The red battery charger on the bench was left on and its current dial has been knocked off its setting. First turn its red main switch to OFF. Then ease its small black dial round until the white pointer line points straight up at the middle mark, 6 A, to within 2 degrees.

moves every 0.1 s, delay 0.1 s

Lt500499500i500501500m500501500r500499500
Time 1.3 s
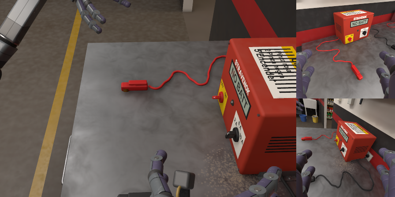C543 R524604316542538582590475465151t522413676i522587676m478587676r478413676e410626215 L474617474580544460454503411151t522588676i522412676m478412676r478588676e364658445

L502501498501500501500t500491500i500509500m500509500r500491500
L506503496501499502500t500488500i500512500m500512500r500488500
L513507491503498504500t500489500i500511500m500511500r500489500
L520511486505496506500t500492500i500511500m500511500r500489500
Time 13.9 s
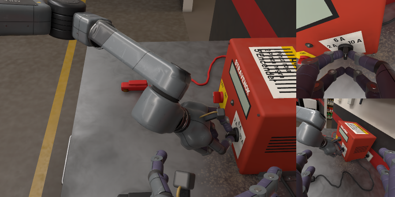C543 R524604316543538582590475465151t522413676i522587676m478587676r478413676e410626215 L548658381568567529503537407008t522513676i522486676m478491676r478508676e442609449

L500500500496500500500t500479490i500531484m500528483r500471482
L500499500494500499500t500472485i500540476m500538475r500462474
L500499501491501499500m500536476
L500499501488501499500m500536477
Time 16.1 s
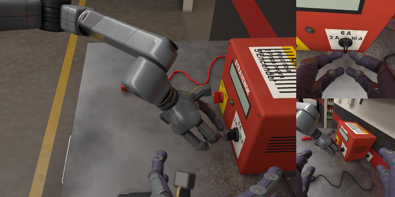C543 R524604316542538582590475465151t522413676i522587676m478587676r478413676e410626215 L542656381570572500503497400016t522518675i522482675m478487674r478512674e429611463

L465473499t500515500i500485500m500481501
L471472499r500511500
L477475499
L485481499
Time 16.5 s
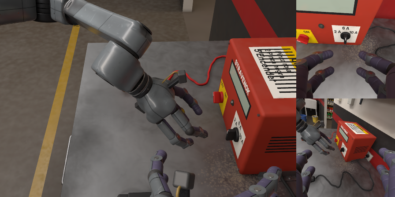C543 R524604316542538582590475465151t522413676i522587676m478587676r478413676e410626215 L527645380570572500503497400058t522539676i522461676m478462676r478538676e423607469

L491488499
L496495500
hold
hold
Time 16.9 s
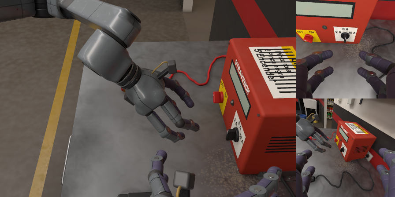C543 R524604316542538582590475465151t522413676i522587676m478587676r478413676e410626215 L522639380570572500503497400059t522540676i522461676m478461676r478539676e422605471

hold
hold
hold
hold
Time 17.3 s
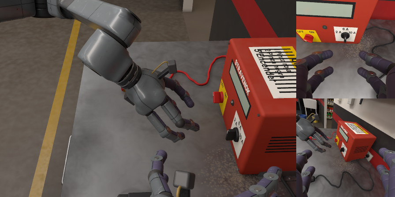C543 R524604316543538582590475465151t522413676i522587676m478587676r478413676e410626215 L522639380569572500503497400059t522540676i522461676m478461676r478539676e422605471

hold
hold
hold
hold
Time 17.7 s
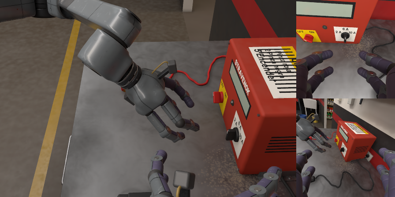C543 R524604316543538582590475465151t522413676i522587676m478587676r478413676e410626215 L522639380569572500503497400059t522540676i522461676m478461676r478539676e422605471

done
